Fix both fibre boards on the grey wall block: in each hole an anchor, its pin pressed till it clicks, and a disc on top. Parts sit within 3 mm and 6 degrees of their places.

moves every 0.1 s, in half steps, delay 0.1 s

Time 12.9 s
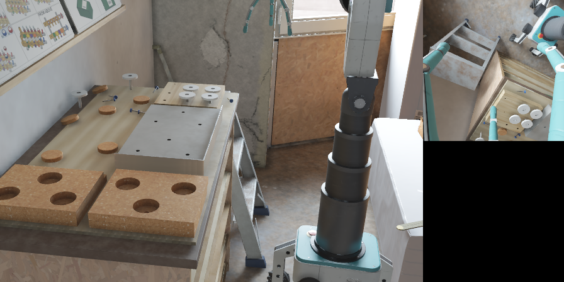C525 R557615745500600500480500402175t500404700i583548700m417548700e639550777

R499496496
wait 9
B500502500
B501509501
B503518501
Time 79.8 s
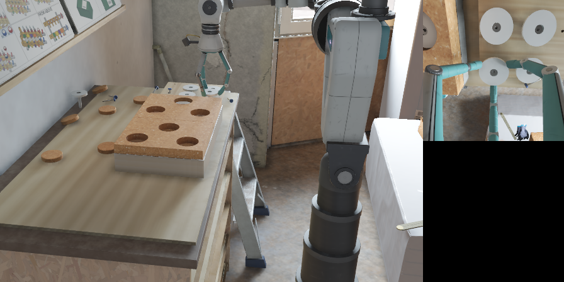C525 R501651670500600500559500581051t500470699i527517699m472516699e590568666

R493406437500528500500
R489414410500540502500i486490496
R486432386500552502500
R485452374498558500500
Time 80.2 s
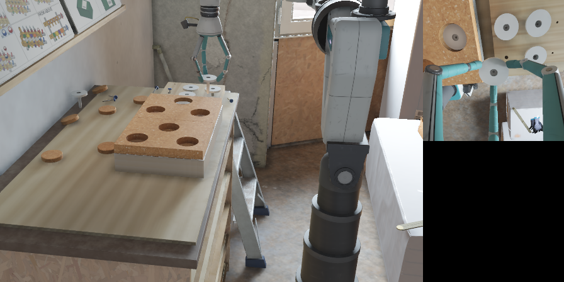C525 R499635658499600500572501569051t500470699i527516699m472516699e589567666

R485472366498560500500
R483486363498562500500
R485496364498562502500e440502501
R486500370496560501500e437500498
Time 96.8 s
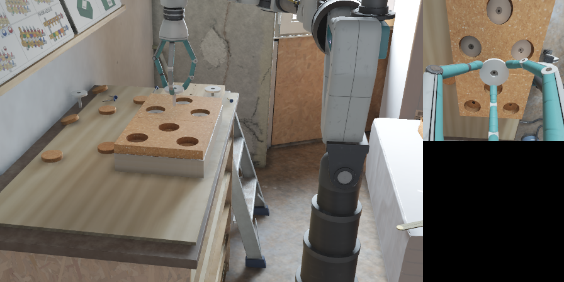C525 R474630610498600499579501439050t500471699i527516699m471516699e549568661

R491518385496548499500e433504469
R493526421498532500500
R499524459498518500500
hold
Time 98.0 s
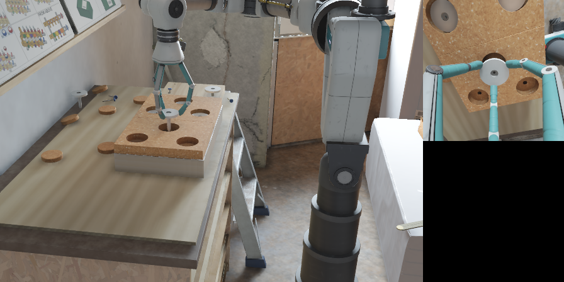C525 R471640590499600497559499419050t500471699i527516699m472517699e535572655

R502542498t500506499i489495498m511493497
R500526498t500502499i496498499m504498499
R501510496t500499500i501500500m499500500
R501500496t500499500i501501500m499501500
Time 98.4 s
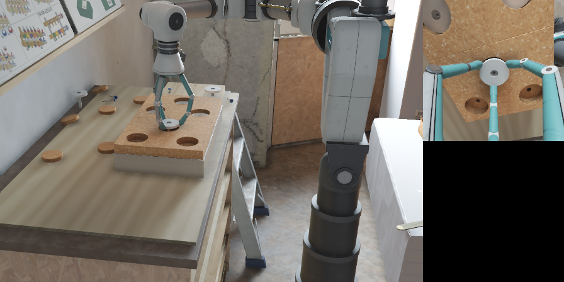C525 R472647590499600497559499419051t500470699i528517699m471517699e535575655

Rt500498500i502501500m499501500
Rt500498500i502501500m498501500
Rt500494500i504502500m496502500
Rt500494500
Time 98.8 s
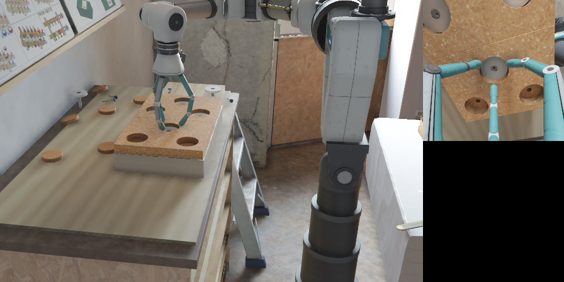C525 R471647590499600497559499419056t500467699i530518699m469518699e535575655

Rm498501500
hold
Rt500499501i501500500
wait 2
R502478498
R502462498
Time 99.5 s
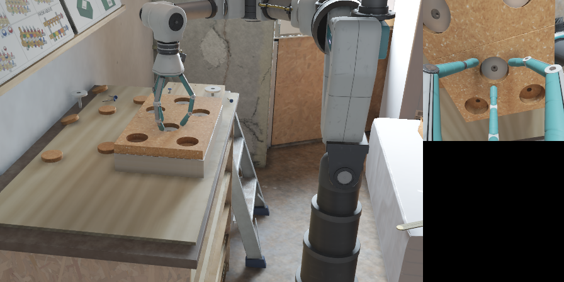C525 R472647590499600497559499419064t500461700i533519699m467520699e535575655

R503462497
hold
hold
hold
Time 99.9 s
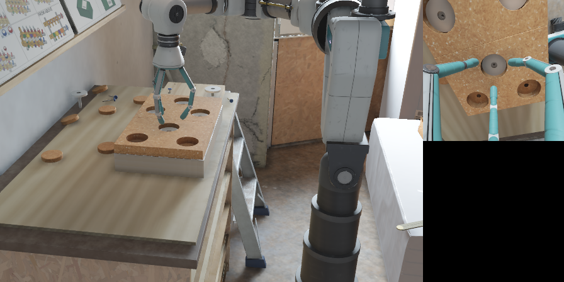C525 R472642590498600497559499419065t500461700i533519699m467520699e535573655

hold
B500494500
B500483500
B499470500
B499459500
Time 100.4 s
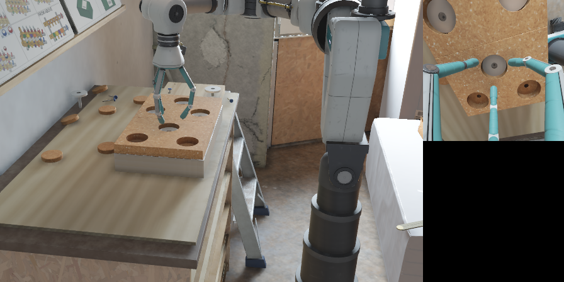C525 R472642591499600498559499419065t500461700i533519699m467520699e535573658

B499450500
B499443500
B499439500
R502498500 B499438500
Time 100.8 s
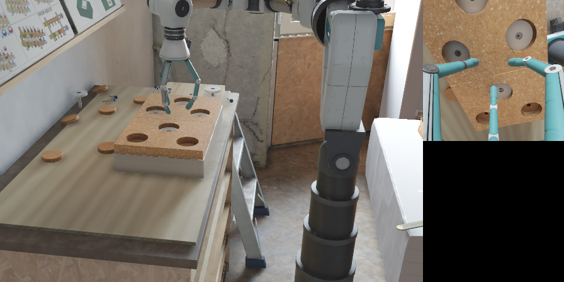C525 R475642609499600498559499419065t500461700i533519699m467520699e540573678

B499440499
B499444499
B499450500
B499458500
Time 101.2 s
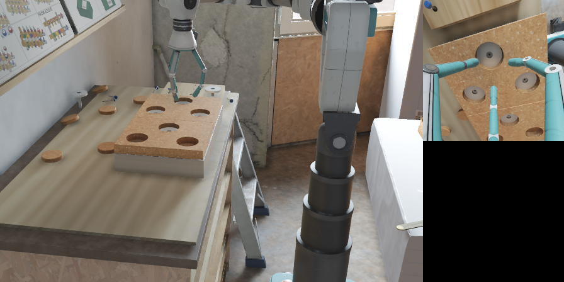C525 R480643639498600497559498419065t500461700i533519699m467520699e543573703

B500468500
B500480500
B500492500
hold
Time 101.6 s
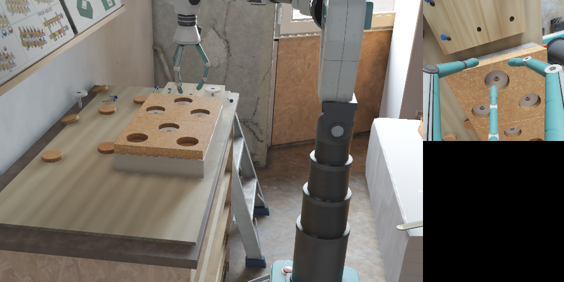C525 R482643653498600497559498419065t500461700i533519699m467520699e544573717

hold
hold
hold
hold
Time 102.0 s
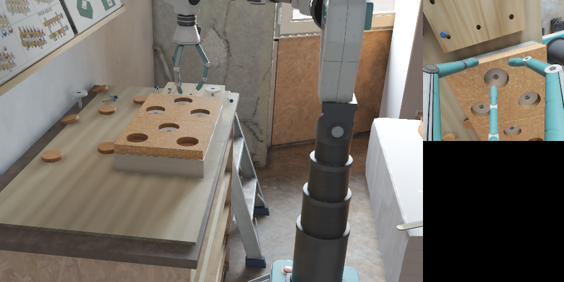C525 R481642651498600498559499419065t500461700i533519699m467520699e544573716

hold
hold
hold
hold
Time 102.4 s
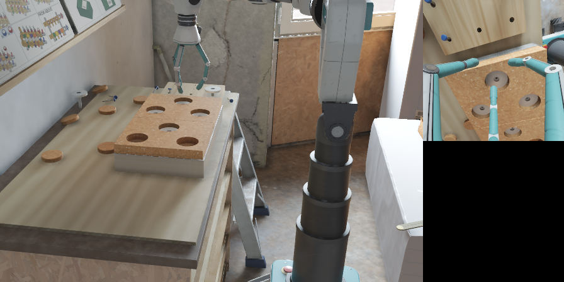C525 R482642653499600497559499419065t500461700i533519699m467520699e545573717

R515500518500490500500t500498500i502501500m498501500
R527502543502478500500
R546504572502464500500i502501500
R558506591502454500500
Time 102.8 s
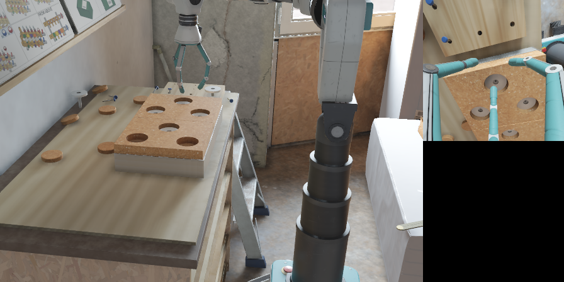C525 R483643656499600497563499422067t500460700i534520699m465520699e548573719

R563508602502448500500
R565508604504446499500
R565508604504446499500
R560510597504448499500
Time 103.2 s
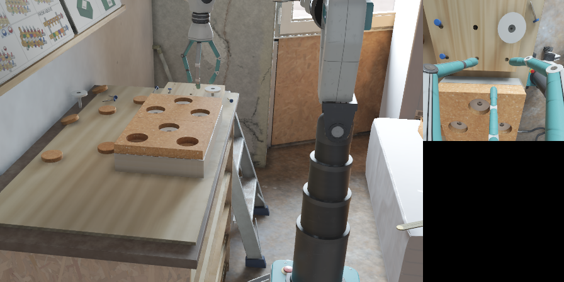C525 R492644671499600498580500441068t500460700i535520699m465521699e567572726

R547520574502460498500
R531528546502474498500
R514524520
R505512507502494500500
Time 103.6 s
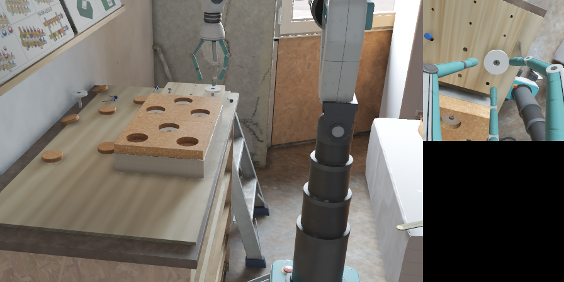C525 R503647687500600499594500466068t500460700i535520699m465521699e582571728

hold
hold
hold
hold
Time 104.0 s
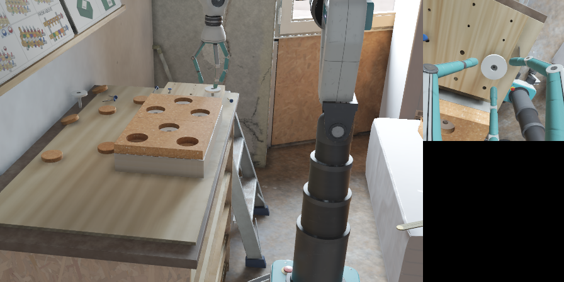C525 R504650689500600500595500470068t500460700i535520699m465521699e583571728

hold
R503510497
R503522497
R503532497
R501530496
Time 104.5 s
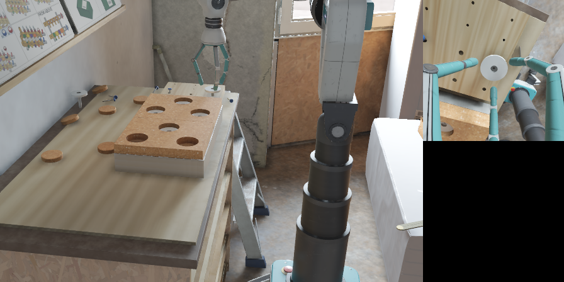C525 R504653689500600500595500470068t500460700i535520699m465521699e583571728

R501520496
hold
R502500498
Rt500503500i498499500m502498500
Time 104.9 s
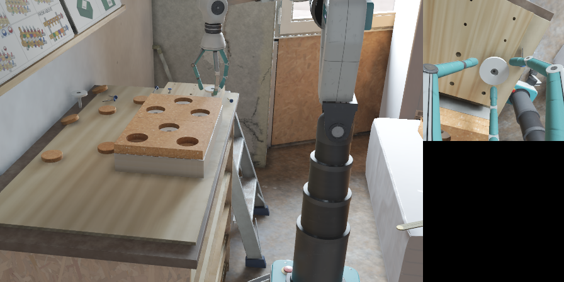C525 R504656688500600500595500470068t500460700i535520699m465521699e582572728

Rt500505500i496498500m504497500
Rt500505500
Rt500506500i496498500m504498500
Rt500506500i496498500m504498500
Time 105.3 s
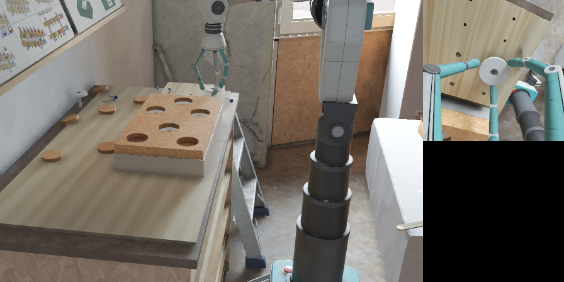C525 R504656689500600500595500470060t500465700i532518699m468518699e582572728

Rt500506500i496498500m504498500
Rt500506500i496497500m504498500
Rt500502500i498499500m502499500
Rt500506498i493496498m508495498
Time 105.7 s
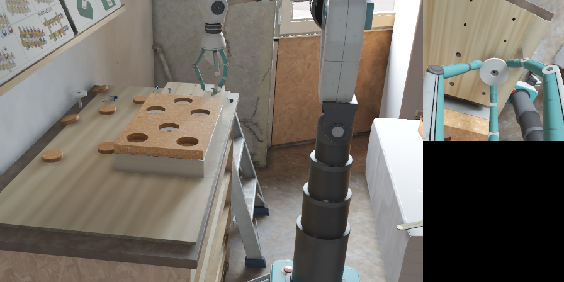C525 R504656689500600500595500470052t500470700i529517700m471517700e582572728

Rt500510497i487493497m513492497
Rt500512497i485491496m515491496
hold
Ri486492496
Ri486493497
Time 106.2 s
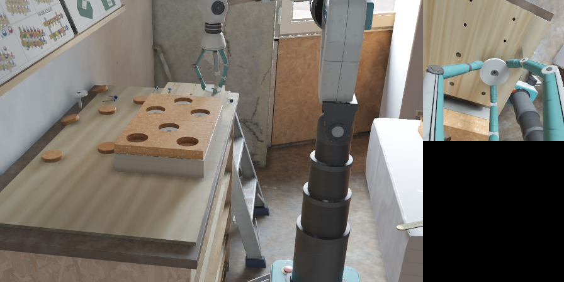C525 R504656689500600500595500470050t500471699i528516699m472517699e582572728

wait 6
R502470498
R501440494
R498416473
R494414445
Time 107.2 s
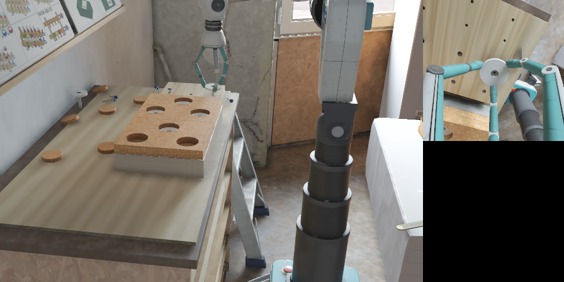C525 R504652689500600500595500470050t500471699i528516699m472517699e583572728

R489424410498500500500t500510498i486494497e446488494
R485438384
R484450367498500498500
R482458361
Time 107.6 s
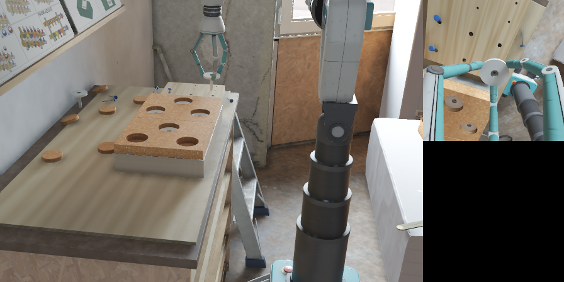C525 R502639676500600500595500470050t500471699i527517699m472517699e574570727

R482464359498500498500
R482470359
R482478357
R483484355498500500500e385498438
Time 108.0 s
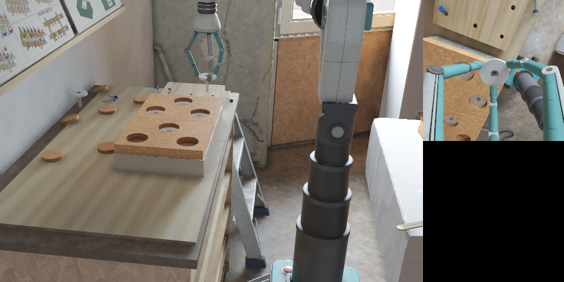C525 R498632651501600499595499470050t500471699i527517699m472516699e551570720

R483492355e385496426
R483496355496500499500
R483498355
R480498356
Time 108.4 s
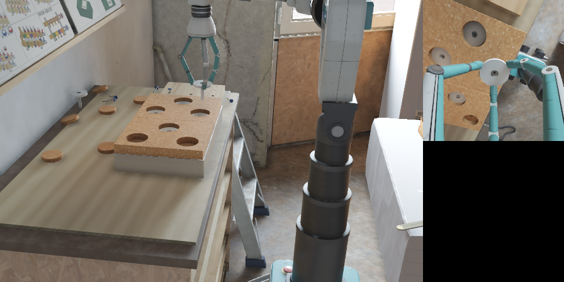C525 R494631626501600498595498470050t500471699i527517699m472516699e529569707

R480498356498500500500
R482498357
R483498355
R483496355
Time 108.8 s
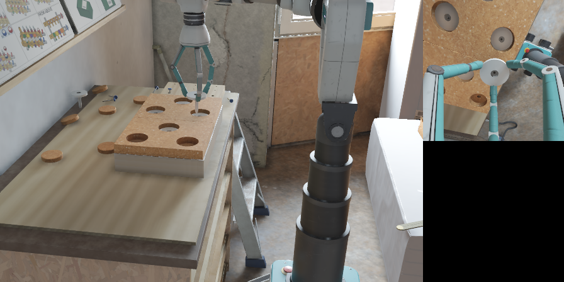C525 R490631601502600498595497470050t500471699i527517699m472516699e511569687

R482496357496500499500e444494381
R483500363
R487514391
R494526425
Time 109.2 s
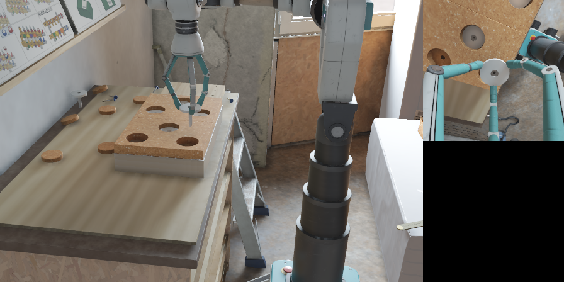C525 R486631576503600497595496470050t500471699i527517699m472516699e499568664

R498522461
hold
hold
hold
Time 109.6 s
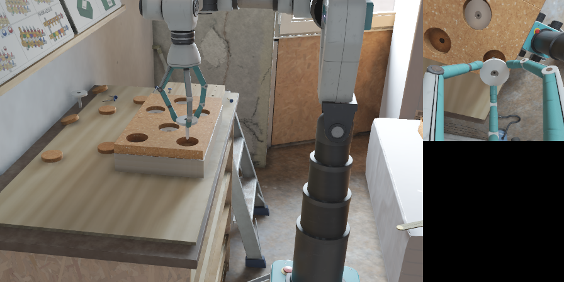C525 R485634566503600496595496470050t500471699i527517699m472516699e496570656

hold
hold
R502516498m516492496
R502534500
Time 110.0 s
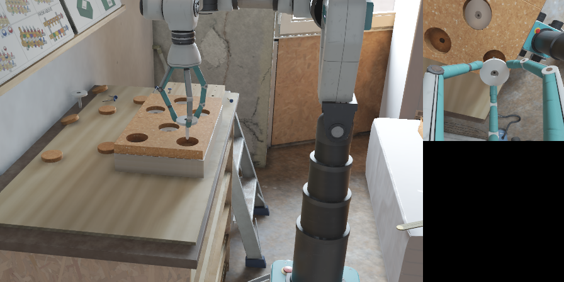C525 R485634566503600496595496470050t500471699i527517699m472516699e496570656

R502550500
R502550500
R502548498
R502542498t500507498i489495497m512494497
